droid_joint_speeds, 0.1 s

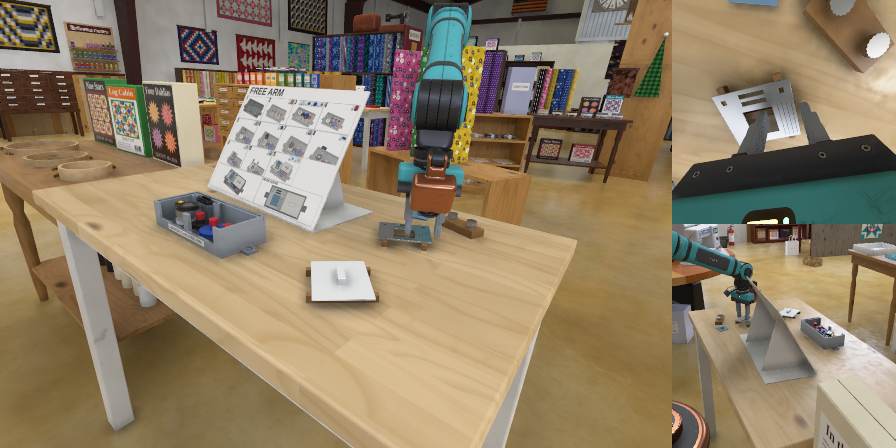R joints -20 -2 117 0 65 -5, 571 181 24, 0 0 -100, -42 91 0, 44. Base. Camera 1200 398 277, -78 -52 -36, -56 82 4

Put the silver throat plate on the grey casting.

[0.00, 0.01, 0.00, 0.00, 0.01, 0.00, 0.96, 0.000, 0.000, 0.00]
